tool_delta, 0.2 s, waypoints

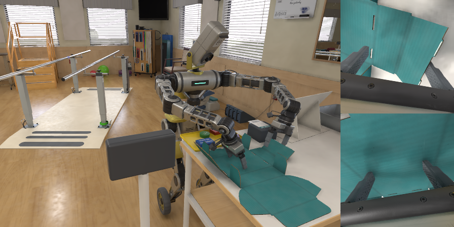R 320 582 932, 38 91 16, -39 0 92, 98. L 527 546 1016, -28 95 -12, 88 31 37, 110. Base. Camera 1399, 0 35 94, 100 -1 0

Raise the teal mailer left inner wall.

R502501511500500500500 L499469492516500500496 B500500500
